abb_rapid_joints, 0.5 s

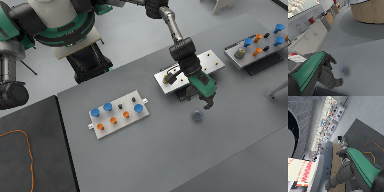R joints 79 18 13 126 -33 -106 96, 424 -485 493, 95 -30 10, -26 -91 -32, 96, tips 15 -12 123, 21 106 124, 4 106 125, -13 107 122, -28 104 102. L joints 96 40 -73 67 54 -69 53, 737 284 113, 11 -10 -99, -92 -40 -7, 35, tips 15 -12 124, 15 -81 125, 7 -44 74, -9 -40 66, -21 -39 59. Torso joints 186. Base. Camera 850 22 665, -41 17 -90, 53 85 -8
T_ROB_R: MoveAbsJ [79.2,18.3,13.1,126.1,-32.8,-106.5,95.6], vmax, fine, tool0;
T_ROB_R: g_MoveTo 96.0;
T_ROB_R: Set_thumb [14.9,-12.0,123.1];
T_ROB_R: Set_index [21.1,105.6,124.2];
T_ROB_R: Set_middle [3.9,106.3,125.3];
T_ROB_R: Set_ring [-12.6,106.7,121.6];
T_ROB_R: Set_little [-28.1,104.4,102.2];
T_ROB_L: MoveAbsJ [96.5,39.8,-72.6,66.7,54.0,-69.4,53.4], vmax, fine, tool0;
T_ROB_L: g_MoveTo 35.2;
T_ROB_L: Set_thumb [15.0,-12.4,124.4];
T_ROB_L: Set_index [15.2,-81.3,125.0];
T_ROB_L: Set_middle [6.7,-44.0,74.3];
T_ROB_L: Set_ring [-9.5,-40.0,65.8];
T_ROB_L: Set_little [-21.0,-39.2,59.3];
Set_torso [185.9];
Set_base [0.0,0.0,0.0];

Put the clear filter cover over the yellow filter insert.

T_ROB_R: MoveAbsJ [79.2,18.3,13.0,126.2,-32.8,-106.5,95.6], vmax, fine, tool0;
T_ROB_L: MoveAbsJ [97.9,29.1,-73.5,47.1,57.0,-67.4,36.1], vmax, fine, tool0;
T_ROB_L: g_MoveTo 35.3;
T_ROB_L: Set_thumb [15.7,-12.2,124.3];
T_ROB_L: Set_index [15.2,-81.5,125.0];
T_ROB_L: Set_middle [6.7,-44.0,74.4];
T_ROB_L: Set_ring [-9.5,-40.1,65.9];
T_ROB_L: Set_little [-20.8,-39.2,59.1];
Set_base [0.0,-0.1,0.0];
